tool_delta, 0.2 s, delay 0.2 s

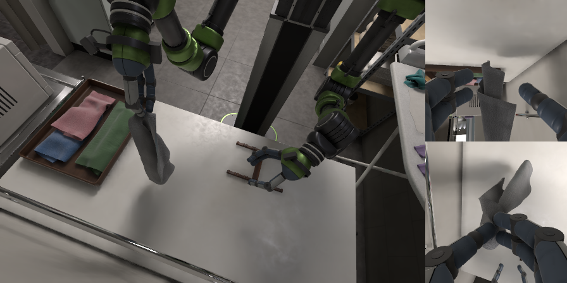R -112 347 265, -2 97 -26, 8 26 96, 0, tips 0 -9 146, 12 6 147, -12 6 147. L 169 549 213, -75 67 4, -15 -11 -98, 50, tips 0 34 145, 12 -33 146, -12 -33 146. Base. Camera 1628, 8 87 48, 100 -9 0

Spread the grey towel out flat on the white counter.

R500501500500500500500t500517492i500487494m500488495 L499500500500500500501t500500500i500499500m500500500 B500500500
